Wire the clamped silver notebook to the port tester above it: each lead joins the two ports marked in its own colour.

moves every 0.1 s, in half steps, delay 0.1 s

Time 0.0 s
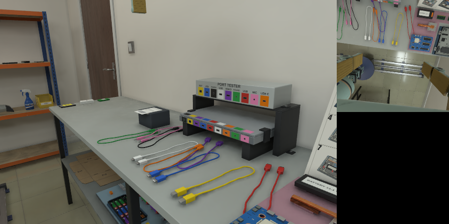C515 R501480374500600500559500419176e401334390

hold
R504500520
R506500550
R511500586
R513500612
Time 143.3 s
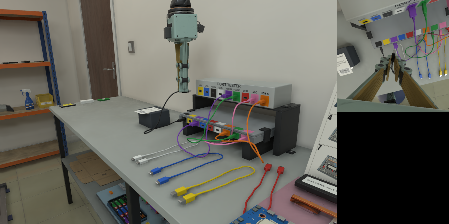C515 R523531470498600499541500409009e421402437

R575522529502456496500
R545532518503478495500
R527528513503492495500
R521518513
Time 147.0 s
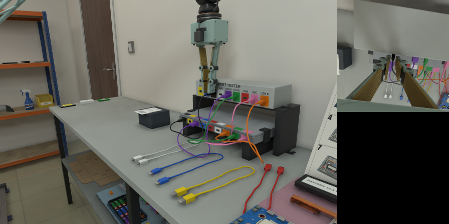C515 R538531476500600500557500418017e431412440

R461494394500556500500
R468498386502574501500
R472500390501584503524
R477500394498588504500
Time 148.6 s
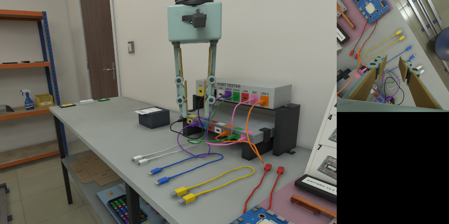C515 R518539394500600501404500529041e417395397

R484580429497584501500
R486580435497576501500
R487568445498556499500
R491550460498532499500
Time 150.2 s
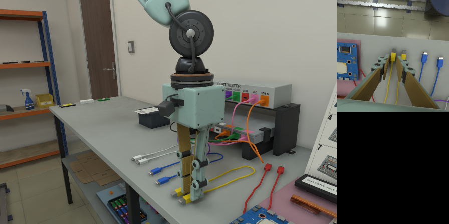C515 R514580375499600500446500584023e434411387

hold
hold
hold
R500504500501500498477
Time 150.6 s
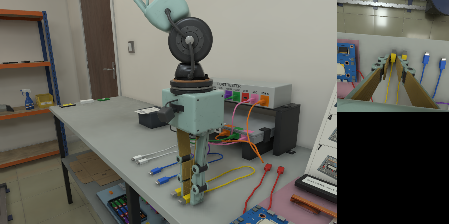C515 R514581375500600500446500584023e434411386

hold
hold
R499500502
hold
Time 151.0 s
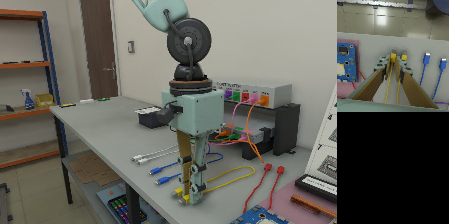C515 R514582375500600500446500584014e434411386

hold
hold
R500472500
R500442500500496500500
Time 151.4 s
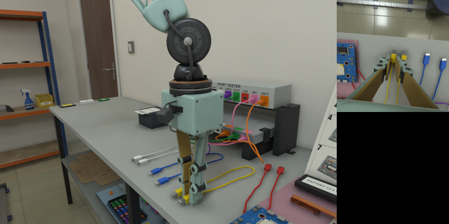C515 R514580375500600500446500584013e433409387

R499408506499476502500
R501396516499452502500
R500392536499432502500
R502402555499422502500
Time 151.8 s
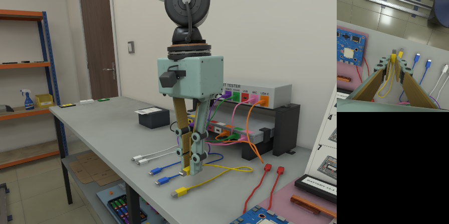C515 R514555380501600500417501556013e422399390

R503416571499418502500
R502426577501416503500
R503436580501414503500
R503444580501414503500
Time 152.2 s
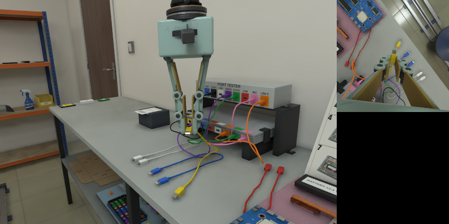C515 R514540397501600499400501495013e414393400

R503452584504416502500
R502462586504418502500
R502474590502416501500
R503482593502416501500
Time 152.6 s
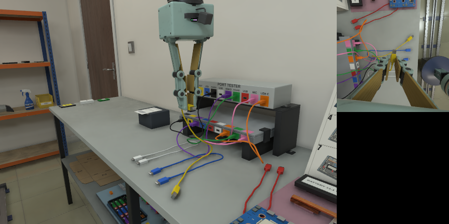C515 R514532416500600499423500436013e411390409

R503494593502416501500
R500500594504416502500
R501500597504418502500
R502500599503418499500
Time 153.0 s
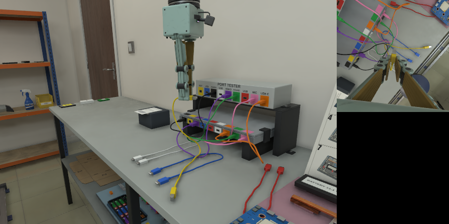C515 R515531437500600499477499403013e412392419

R502502604503418499500
R503502606503418499500
R504500609502420501500
R501500606504426502500
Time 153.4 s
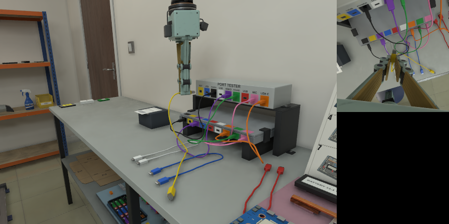C515 R515531461500600498538498408013e413395430

R502500586504444500500
R501502561503462499500
R500500531503482499500
R500500509503496499500
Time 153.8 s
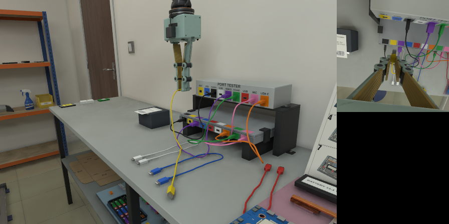C515 R515532472500600498560499420013e414397437

R501500498504500500500
hold
hold
hold
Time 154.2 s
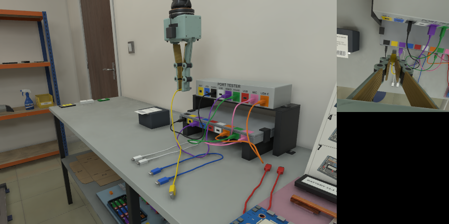C515 R515532472500600500560500420013e414397436

hold
hold
hold
hold
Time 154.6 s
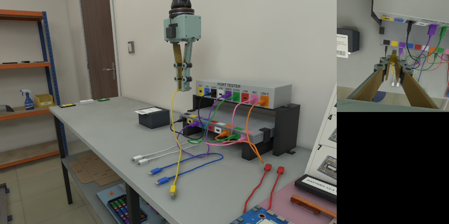C515 R515532472500600500560500420013e414397437

hold
hold
hold
hold
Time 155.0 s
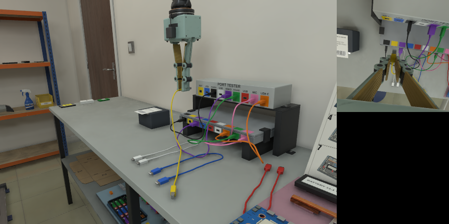C515 R515532472500600500560500420013e414397437

R486520488
R474544480
R479572485
R492588494
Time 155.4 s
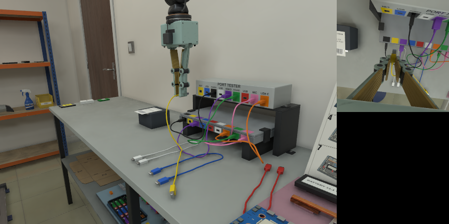C515 R511543469500600501559500420013e414397436

R501590498
R500572500
R500554500
R498544499
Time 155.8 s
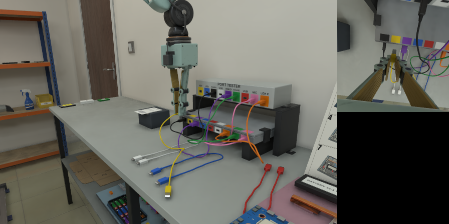C515 R511559469500600500560500420013e421403438

R498524499
R500506500
hold
hold
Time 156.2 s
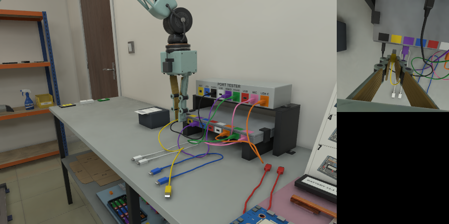C515 R511560469500600500560500420013e422404439

R508500506
R515500510
R512510508
R504520502
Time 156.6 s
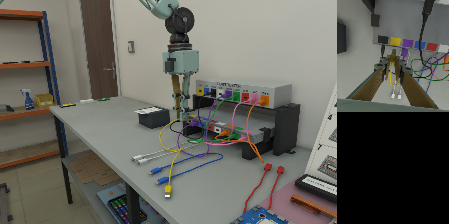C515 R513561471499600500560500420013e424406440

R500524500
R500520500
hold
hold
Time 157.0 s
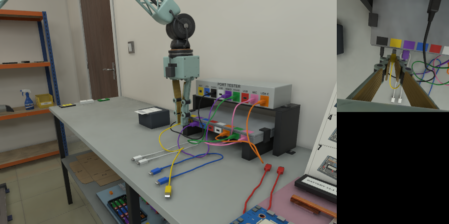C515 R513565471500600500559500420013e426407440

R500500500
R504502502
R506500505
R508498506
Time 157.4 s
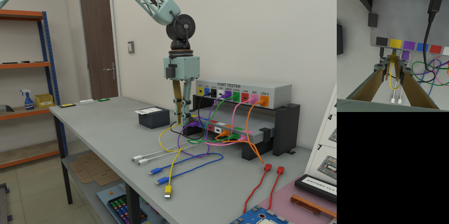C515 R514565471500600500559500420013e426408440

R506500505
hold
hold
hold
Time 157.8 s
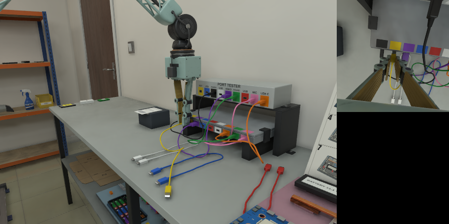C515 R515565472500600500559500420013e427408441

R505500503
R510500507
R513500509
R513500509
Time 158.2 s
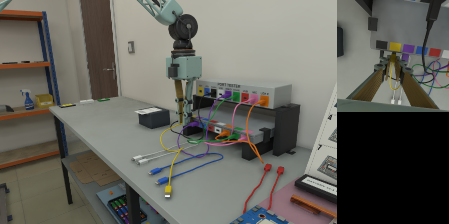C515 R516565472499600500560500420013e428410441

R514500512
R516500513
R513500509
R510502507
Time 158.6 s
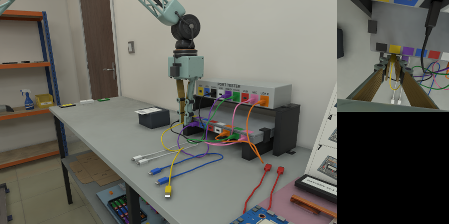C515 R517565473498600499560500420013e429411442

R504500502
R496500498
R496500498
R496500498
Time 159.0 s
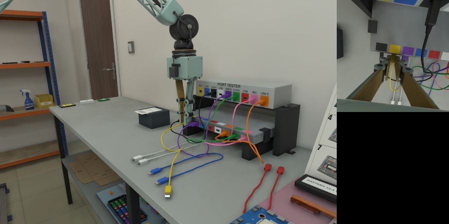C515 R516565473501600500559500420013e427409441

hold
hold
R496500498499500502510
R496500498499500502507
hold
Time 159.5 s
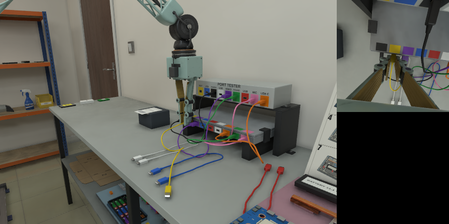C515 R516565473500600500559500420018e428410442

hold
R500484500
R498456499
R495422497
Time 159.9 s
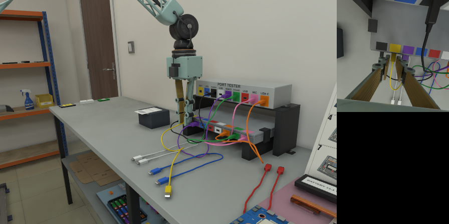C515 R516561473500600500559500420021e426408441

R494396495
R490382484500502500500
R486382466500504500500
R482410437499522502520
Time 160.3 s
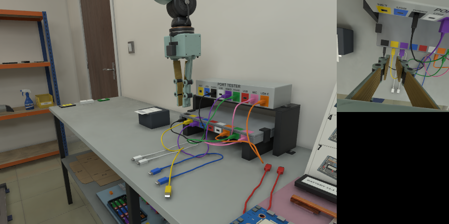C515 R514540470501600500559500419021e414396435

R480452401499552502500
R480490378501576503500
R479500376501584503500
R480504383498588504500
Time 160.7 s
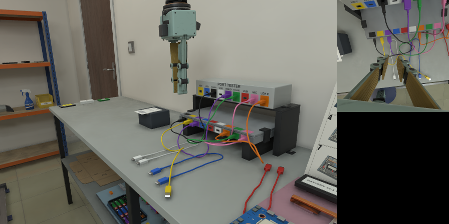C515 R510531448501600501520501402040e407389422

R480506387496588503500
R483516391496586503500
R483524395496586503500
R483538400496588503500
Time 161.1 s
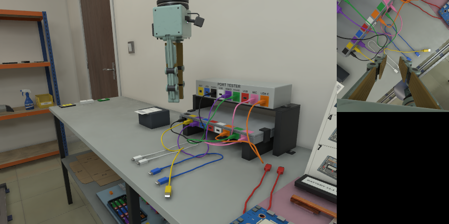C515 R506533424500600502455502411041e405387411

R483550404497588501500
R486564408497586501500
R486574408497586501500
R486578412496580500500
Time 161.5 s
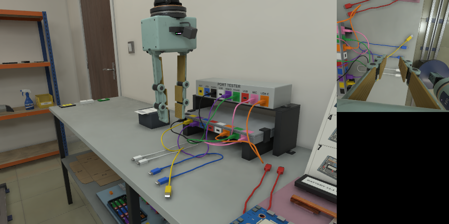C515 R503545403500600502409501459041e410389401

R485574419496570500500
R488560434496552500500
R491542451497528501500
R494526472497512501500
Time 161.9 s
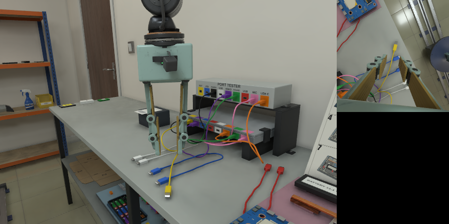C515 R500559387500600501400500505041e415394393

hold
R501502498
hold
hold
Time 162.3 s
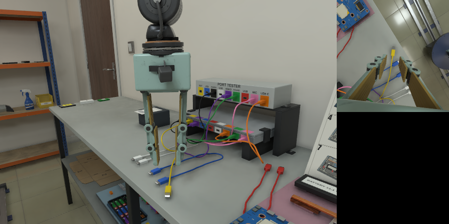C515 R499562384500600501400500508041e416394393

hold
R500530500498500499482
R500562500
R500580500
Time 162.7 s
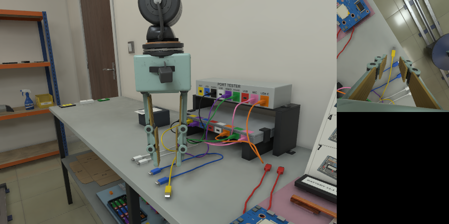C515 R499566384500600500400500508040e420397393

R498572499
R500556500
R500538500
R500516500
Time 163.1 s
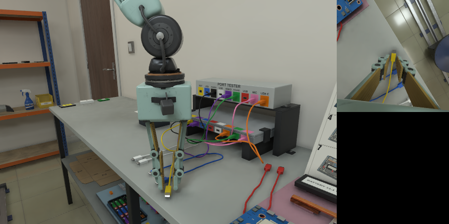C515 R499581384499600500400499508023e427404392

R500504500
hold
hold
R500502500500500500490
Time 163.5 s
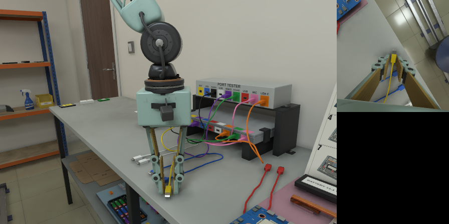C515 R499581384500600500400500508023e427404392

R500502500500500500490
R500502500500500500490
R500500500500500500485
hold
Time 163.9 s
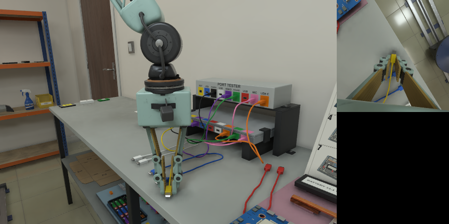C515 R500582384500600500400500508014e427404392

hold
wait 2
R499472502
R499438502500496500500
R501404507500482500500
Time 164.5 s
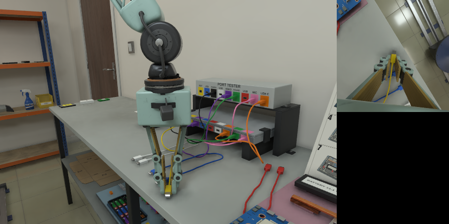C515 R499578384500600500400500508013e423400392

R504390518501466503500
R509388545501452503500
R516400571499442502500
R521410589499434502500
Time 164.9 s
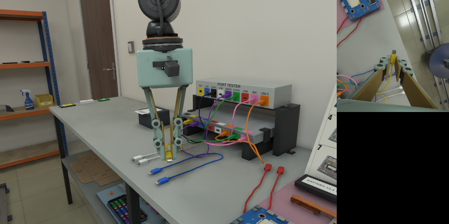C515 R501552393501600500404501473013e411390398

R522416596501432503500
R523426606504428502500
R524440613504426502500
R526458618502424501500
